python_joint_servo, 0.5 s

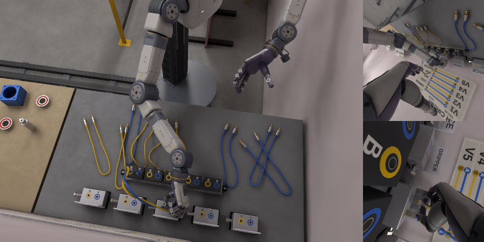R joints 29 52 -11 62 -8 -46 -9, 582 -769 85, -9 -90 -43, 99 -10 0, 0, tips 18 35 105, 19 56 108, 7 45 63, -10 43 56, -22 42 51. L joints 116 5 -118 87 39 19 -42, 540 -250 330, 55 -84 2, 71 48 52, 96, tips 15 12 123, 21 -106 124, 4 -106 125, -13 -107 122, -28 -104 102. Torso joints 708. Base. Camera 680 -779 1184, -27 28 -92, 74 67 -1
right.servo_j([0.507, 0.904, -0.195, 1.078, -0.135, -0.802, -0.165])
right.gripper.move(0.000)
right.move_thumb(0.018, 0.035, 0.105)
right.move_index(0.019, 0.056, 0.108)
right.move_middle(0.007, 0.045, 0.063)
right.move_ring(-0.010, 0.043, 0.056)
right.move_little(-0.022, 0.042, 0.051)
left.servo_j([2.032, 0.081, -2.061, 1.514, 0.675, 0.329, -0.735])
left.gripper.move(0.096)
left.move_thumb(0.015, 0.012, 0.123)
left.move_index(0.021, -0.106, 0.124)
left.move_middle(0.004, -0.106, 0.125)
left.move_ring(-0.013, -0.107, 0.122)
left.move_little(-0.028, -0.104, 0.102)
torso.move(0.708)
base.move(0.000, 0.000, 0.000)

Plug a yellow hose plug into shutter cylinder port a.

right.servo_j([0.499, 0.893, -0.195, 1.071, -0.154, -0.793, -0.148])
right.move_thumb(0.020, 0.049, 0.098)
right.move_index(0.022, 0.041, 0.098)
